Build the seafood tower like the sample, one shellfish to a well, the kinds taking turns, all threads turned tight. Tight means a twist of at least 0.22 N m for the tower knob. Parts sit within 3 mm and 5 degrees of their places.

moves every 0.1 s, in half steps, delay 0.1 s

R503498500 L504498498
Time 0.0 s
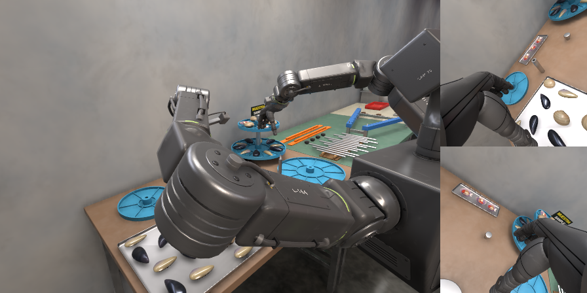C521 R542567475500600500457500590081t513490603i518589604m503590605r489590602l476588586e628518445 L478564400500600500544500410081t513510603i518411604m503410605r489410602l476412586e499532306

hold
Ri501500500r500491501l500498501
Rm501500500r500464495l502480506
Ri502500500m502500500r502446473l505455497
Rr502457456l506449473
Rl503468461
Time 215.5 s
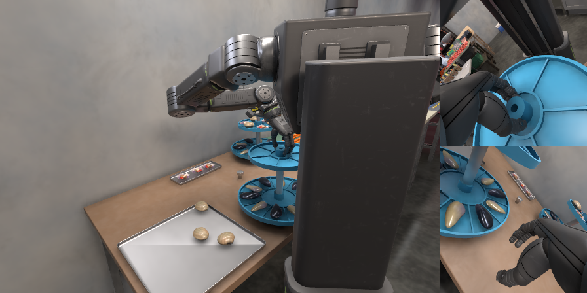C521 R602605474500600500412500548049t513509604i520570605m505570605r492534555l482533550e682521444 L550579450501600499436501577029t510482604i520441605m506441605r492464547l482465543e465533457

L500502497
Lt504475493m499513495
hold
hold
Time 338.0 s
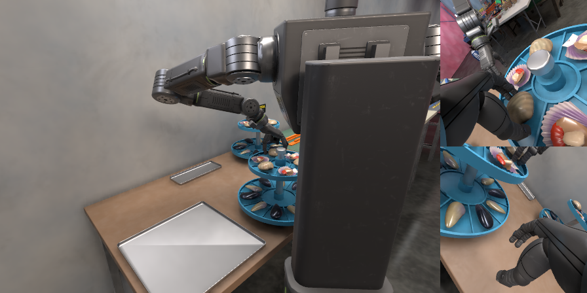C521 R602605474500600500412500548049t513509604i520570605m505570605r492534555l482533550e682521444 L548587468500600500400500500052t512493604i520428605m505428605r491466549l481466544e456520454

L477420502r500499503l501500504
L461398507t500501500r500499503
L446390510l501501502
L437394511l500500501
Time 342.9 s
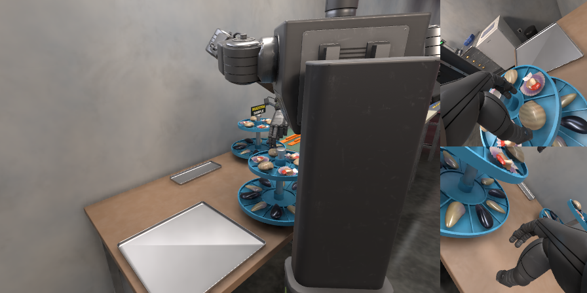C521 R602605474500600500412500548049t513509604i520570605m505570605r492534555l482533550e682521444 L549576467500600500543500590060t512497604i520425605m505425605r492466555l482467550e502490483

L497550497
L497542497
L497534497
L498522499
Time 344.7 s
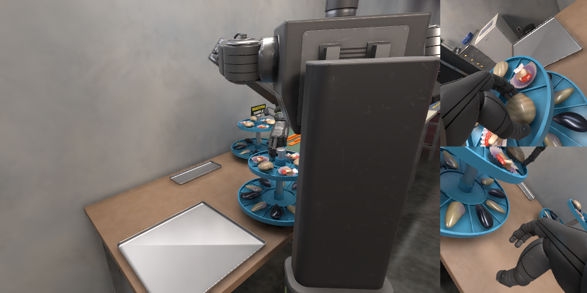C521 R602605474500600500412500548049t513509604i520570605m505570605r492534555l482533550e682521444 L549586467500600500543500590048t513491604i520431606m505430605r492466554l482467549e504498484

Lt500494500m500504500l501500498
Lm500504499r500500498
L498498499r500500498l500500498
hold
hold
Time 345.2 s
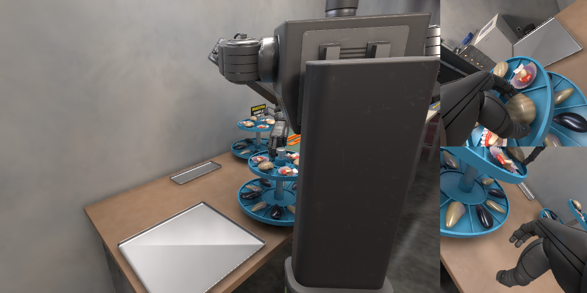C521 R602605474500600500412500548049t513509604i520570605m505570605r492534555l482533550e682521444 L548586467500600500543500590048t512491605i520431606m505430605r492467552l482467546e503498484

L497500500500508500500e512494502
L497500500500516500500
L496500502500524500500
L497500503500526500500
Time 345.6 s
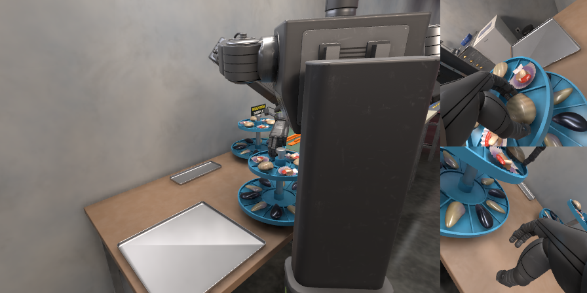C521 R602605474500600500412500548049t513509604i520570605m505570605r492534555l482533550e682521444 L548586468500600500546500589047t512491605i520431606m505430605r492467551l482467546e504497484

hold
L497500500t500495500i500502500m500502500r500499499l500499499
Lt500498500i500501500m500501500r500499500l500499500
Lt500501500i500499500m500499500r500500501l500501500
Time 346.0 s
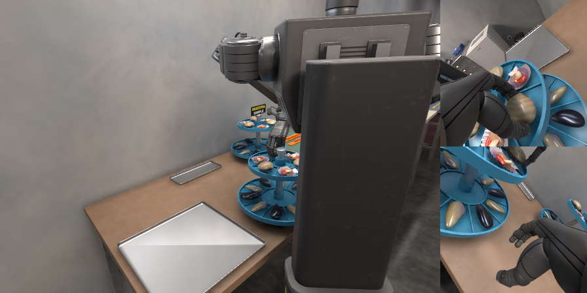C521 R602605474500600500412500548049t513509604i520570605m505570605r492534555l482533550e682521444 L548586468500600500555500583048t512491605i520431606m505430605r492466551l482467545e507497485

Lt500501500i500498500m500499500r500501501l500501500
Lt500502500i500498500m500498500
Lt500503500i500497500m500497500
Lt500505500i500495500m500495500l500500501
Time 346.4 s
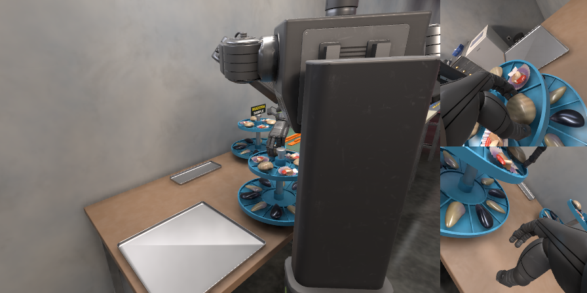C521 R602605474500600500412500548049t513509604i520570605m505570605r492534555l482533550e682521444 L548586468500600500555500583051t512492605i520430606m505429605r492467551l482467545e507497485

Lr500500502l500500502
Lm500498500r500499503l501500503
Ll501500503
Lr500500502
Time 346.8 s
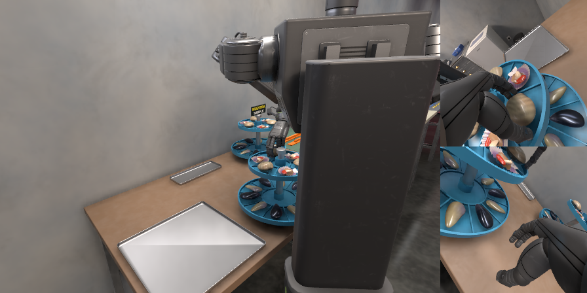C521 R602605474500600500412500548049t513509604i520570605m505570605r492534555l482533550e682521444 L548586468500600500555500583059t512497605i520425606m505424605r492467552l482467547e507497485

L498496499r500500502
L498488499l500500501
L500472497
L499452494501498498500e497454495
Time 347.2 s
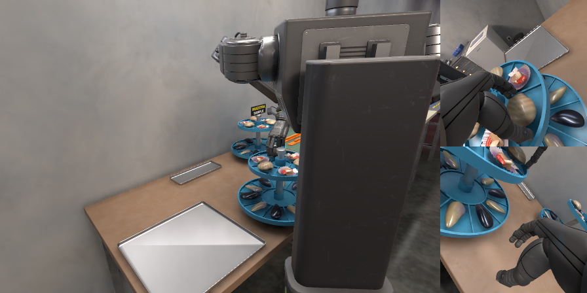C521 R602605474500600500412500548049t513509604i520570605m505570605r492534555l482533550e682521444 L548586468500600500555500583060t512497605i520425606m505424605r492466555l482467550e506497485

L504424488500492500500e498426490
L511402480500486500500t500499500i500501500m500502500e496416486
L525402463500482500500t501497500r500500499e499428486
L537418445500480500500t501495500i500502500m500503500r500500498l500500498e506448489
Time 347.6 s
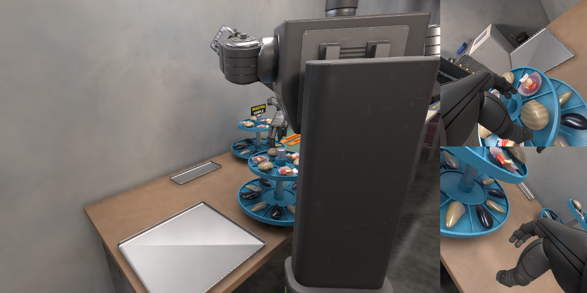C521 R602605474500600500412500548049t513509604i520570605m505570605r492534555l482533550e682521444 L549574467500600500552500586059t512497605i520425606m505425605r492466556l482467550e506488483

L552456424500478500500t500501500i500499500m500501500r499500500l500500501e528476497
L562494411500478500500t500496500i500502500m500502500r500500499l500500499e543514507
L566528407498476499500t500501500i500500499m500499500r500500501l500500501e551550513
L563548410498478499500e546584517
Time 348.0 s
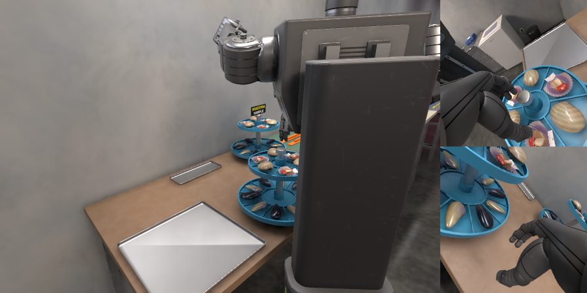C521 R602605474500600500412500548049t513509604i520570605m505570605r492534555l482533550e682521444 L557567456500600501542499591055t513494605i520426606m505427605r492466555l482467549e509481482

L553552422498480499500i500499500e540584514
L541548438498484499500e531582510
L526532459
hold
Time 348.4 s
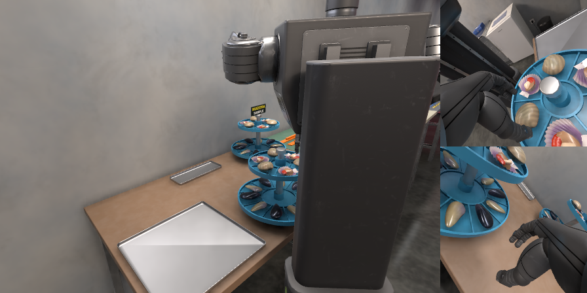C521 R602605474500600500412500548049t513509604i520570605m505570605r492534555l482533550e682521444 L566575445500600500532500595057t513495605i520426605m505426605r492466555l482467550e516493485

hold
hold
hold
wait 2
L497500497
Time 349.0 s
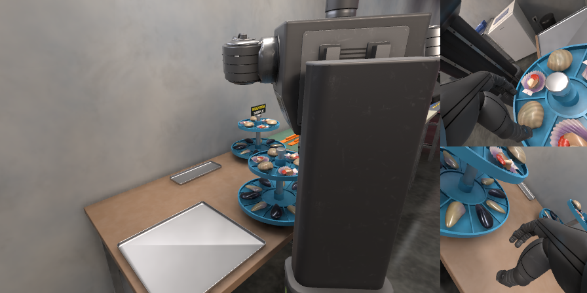C521 R602605474500600500412500548049t513509604i520570605m505570605r492534555l482533550e682521444 L567576443500600500531500595057t513495605i520426605m505426605r492466555l482467550e517496485

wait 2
L494516498e490524502
L494534498e489548501
L493546496500498500500
L494550498
L495542496
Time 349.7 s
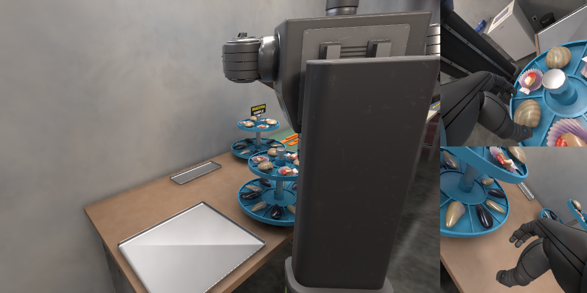C521 R602605474500600500412500548049t513509604i520570605m505570605r492534555l482533550e682521444 L567580443500600500531500595057t513495605i520426605m505426605r492466555l482467550e516502485

L497534497e497538497
L498522496e491534498
Le487532497
hold
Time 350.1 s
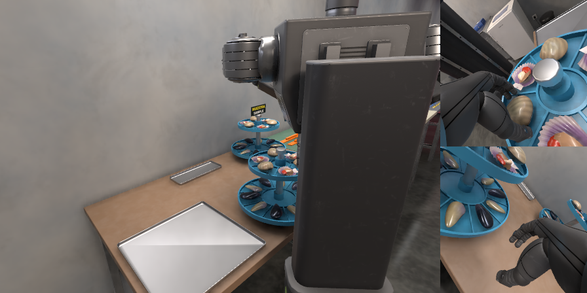C521 R602605474500600500412500548049t513509604i520570605m505570605r492534555l482533550e682521444 L566586443500600500530500595057t513495605i520426605m505426605r492466555l482467550e515507485

hold
hold
L498500499t500498500i500503500m500503500
Lt500496500i500505500m500505500
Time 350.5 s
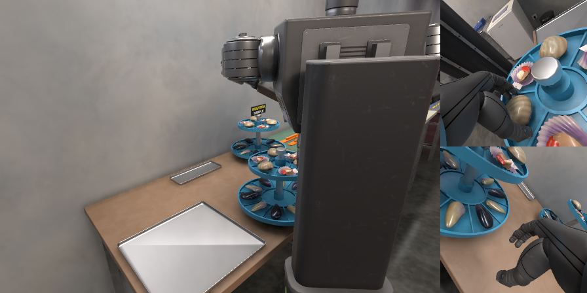C521 R602605474500600500412500548049t513509604i520570605m505570605r492534555l482533550e682521444 L566587443500600500530500595057t513495605i520426605m505426605r492466555l482467550e514510485

Lm500505500
Lt500496500i500505500m500505500
Lt500497500i500505500m500505500
Lt500497500i500505500m500501500
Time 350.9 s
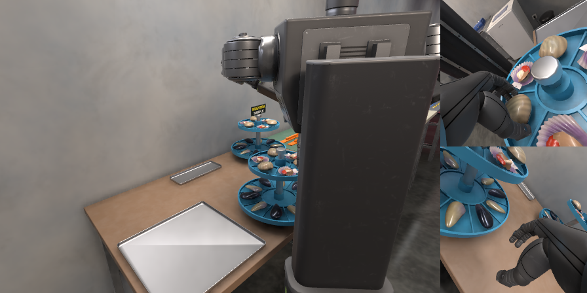C521 R602605474500600500412500548049t513509604i520570605m505570605r492534555l482533550e682521444 L566587443500600500530500595048t513492605i520431605m505431605r492466555l482467550e514510485

Lt500501500i500505500m500499500
Lt500497500i500501500m500502500
Lt500493499i500502499m500504499r500500498l500500498
L497498497l501500498
